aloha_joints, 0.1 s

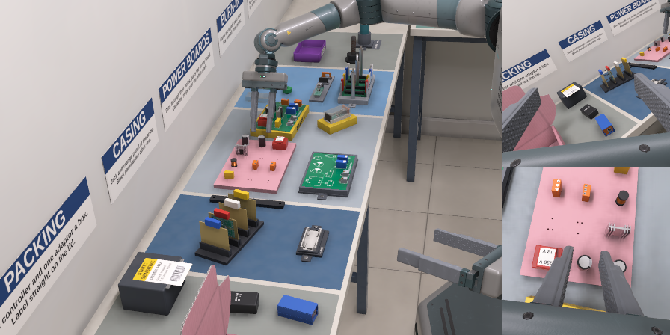R joints 83 42 -93 69 -65 63 -60, 746 -238 831, 10 52 -85, 98 -18 0, 36. L joints -10 39 72 106 116 -91 120, 380 592 1038, 82 -57 -7, -57 -77 -29, 128. Torso joints 630. Base. Camera 549 1652 1871, 11 -84 -53, -99 -8 -7
[-0.179, 0.673, 1.263, 1.855, 2.024, -1.580, 2.091, 1.00, 1.451, 0.727, -1.615, 1.211, -1.129, 1.102, -1.054, 0.28, 0.630, 0.000, 0.000, 0.000]

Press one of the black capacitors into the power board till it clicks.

[-0.178, 0.673, 1.262, 1.854, 2.023, -1.580, 2.091, 1.00, 1.449, 0.723, -1.614, 1.201, -1.125, 1.108, -1.058, 0.28, 0.630, 0.000, 0.000, 0.000]
